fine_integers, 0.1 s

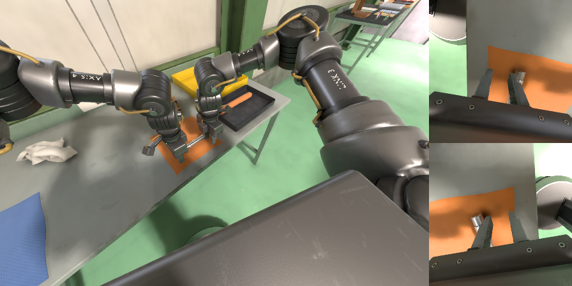R 506 -162 33, 0 0 -100, -94 -34 0, 31. L 452 -12 53, 0 0 -100, 96 29 0, 30. Base. Head -22 52. Camera 120 -29 522, 57 -23 -79, -37 -93 0
50620,-16190,3341,-25651,18076,-23,3120,45188,-1151,5251,-18707,-25235,-8,2978,0,0,0,-3799,9039

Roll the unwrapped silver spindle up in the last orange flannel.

50598,-16152,2593,-25662,18075,-30,3120,45309,-1885,3182,-18036,-25680,10,3029,-1,0,-5,-3799,9039
